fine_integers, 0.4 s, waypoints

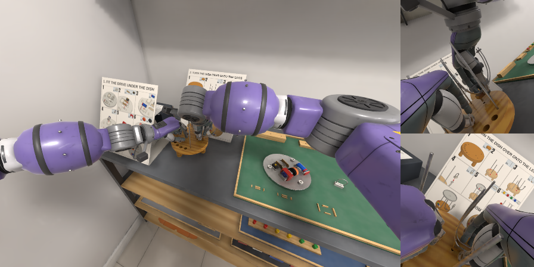R 590 -4 90, 5 2 -100, 94 -35 4, 14, tips 15 33 124, 23 62 125, 6 63 124, -10 43 56. L 588 64 81, 38 -45 -81, -52 63 -58, 0, tips 15 -39 124, 16 -56 125, 6 -43 74, -10 -40 66. Base. Head 0 39. Camera 185 0 427, 78 0 -63, 0 -100 0
58977,-407,9041,25658,17806,837,1401,1492,3336,12399,2333,6156,12513,623,6320,12412,-997,4301,5584,58808,6360,8083,-9534,26380,-8462,0,1503,-3907,12367,1611,-5574,12518,600,-4349,7425,-990,-3977,6611,0,0,0,-7,6811

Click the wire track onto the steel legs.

58985,-340,8385,25758,17664,591,16,1626,4245,12155,2246,5627,12390,601,6060,12325,-993,4216,5647,58827,6444,7197,-9609,26448,-8344,1568,1308,-1907,12720,1593,-5553,12509,587,-4368,7396,-992,-3976,6621,2,-1,1,8,6809
